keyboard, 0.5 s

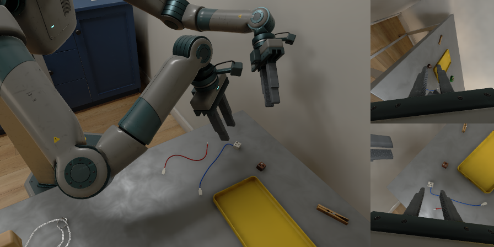R 139 506 502, 44 90 -4, -41 15 -90, 44. L 272 454 573, 9 56 -82, 9 -82 -56, 26. Camera 583, 3 70 72, 100 -4 0

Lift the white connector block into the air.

R> d21 f11 s1 k3 e5 j4 L> d7 f6 s8 e2 l3
